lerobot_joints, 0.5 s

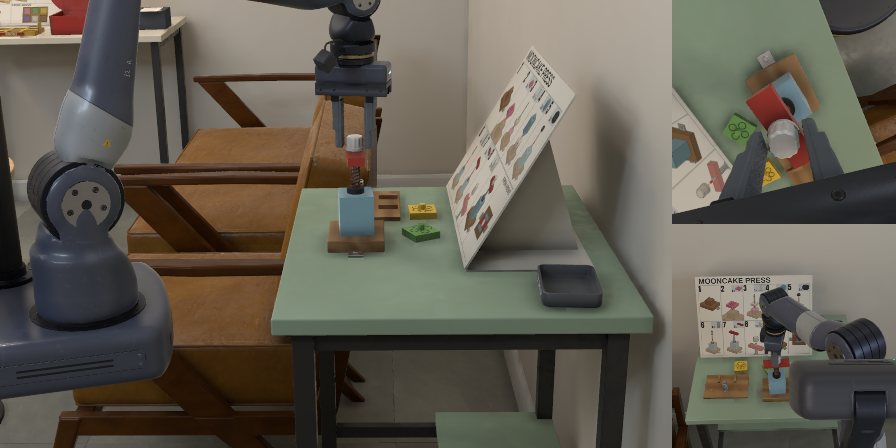R joints -14 24 79 0 77 131, 487 104 170, 0 0 -100, -89 46 0, 35. Torso joints 420. Camera 94 -1392 566, 22 92 -33, 97 -24 -2
{"j1.pos": -13.6, "j2.pos": 23.8, "j3.pos": 79.4, "j4.pos": -0.1, "j5.pos": 77.0, "j6.pos": 130.8, "grip.pos": 32, "t1.pos": 420.1}

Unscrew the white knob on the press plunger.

{"j1.pos": -13.6, "j2.pos": 23.6, "j3.pos": 79.8, "j4.pos": -0.2, "j5.pos": 76.6, "j6.pos": 136.4, "grip.pos": 18, "t1.pos": 420.1}
